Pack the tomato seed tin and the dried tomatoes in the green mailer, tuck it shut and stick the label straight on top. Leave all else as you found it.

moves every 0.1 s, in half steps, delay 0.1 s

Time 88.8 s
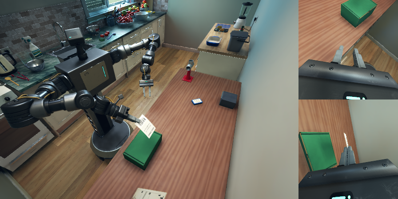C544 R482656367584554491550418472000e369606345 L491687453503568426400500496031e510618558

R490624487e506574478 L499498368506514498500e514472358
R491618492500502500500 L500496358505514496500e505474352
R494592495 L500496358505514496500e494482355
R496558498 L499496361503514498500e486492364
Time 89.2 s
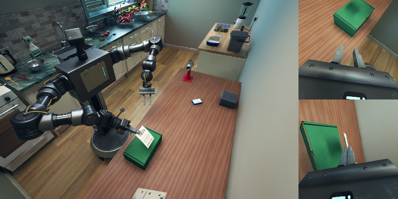C544 R481678365584554491550418471000e370619341 L491687425497571429400502506031e511614529

R497530500 L499496364504514499500e477496368
R498512501 L500496373503514498500
L501494390503512498500
R501500502 L500496420503508498500
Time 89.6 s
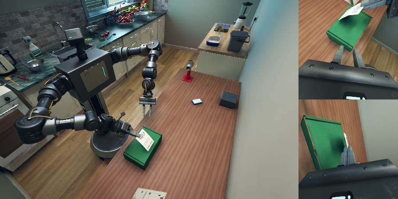C544 R480682365584554491549418471000e370622341 L490686400491573432401502516031e506614505

L501498452502504499500
L502498479
hold
hold
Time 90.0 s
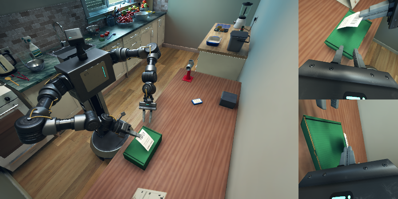C544 R480682365584554491549418471000e371622341 L490686393490574433402503518031e504614499

L501500502
hold
R500502500 L500502500
R497506500 L500502497
R496514501 L499504486
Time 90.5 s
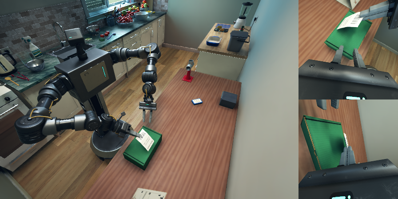C544 R480683365584554491549418471000e370623341 L491686393490573433402503518031e504614499

R490524503 L499506468
R485532504 L496512451
R480536507 L496516434
R479536508 L495516426
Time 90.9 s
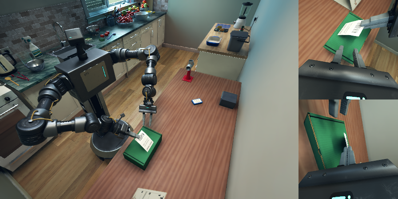C544 R478688366584554491549418471000e369627340 L490688384490574433402503518031e501617491

R480538510 L496516424
R484538509 L495518426
R489540508 L496520428
R492536506 L496526438
